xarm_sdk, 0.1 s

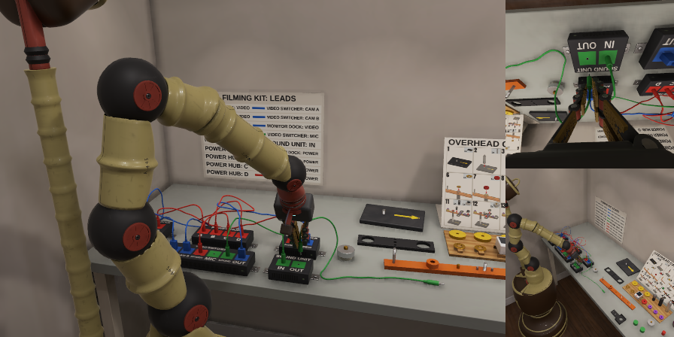R 444 -116 912, 49 6 -87, -12 99 0, 11. Base. Camera -564 -446 1489, 86 40 -33, 41 -91 -4
arm.set_servo_cartesian([443.5, -116.3, 912.3, -180.0, 29.8, -173.0])
arm.set_gripper_position(70)
base.move(0.0, 0.0, 0.0)

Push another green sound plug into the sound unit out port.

arm.set_servo_cartesian([431.9, -118.0, 918.0, -179.8, 29.8, -173.0])
arm.set_gripper_position(7)
